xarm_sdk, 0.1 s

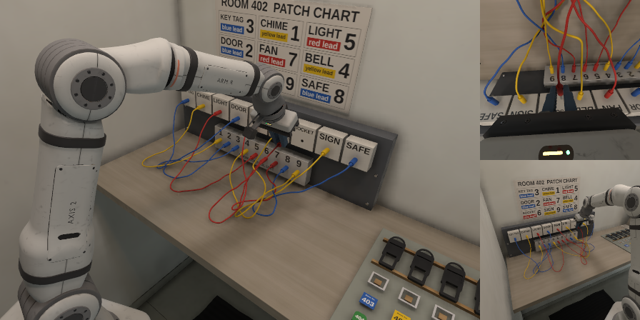R 581 -297 191, 48 -16 -87, 33 95 1, 13. Camera -184 -403 608, 81 23 -53, 29 -96 2
arm.set_servo_cartesian([580.7, -297.4, 190.6, 179.4, 30.0, 160.7])
arm.set_gripper_position(97)

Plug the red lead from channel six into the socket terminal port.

arm.set_servo_cartesian([589.8, -325.6, 177.4, 180.2, 30.0, 158.6])
arm.set_gripper_position(1)
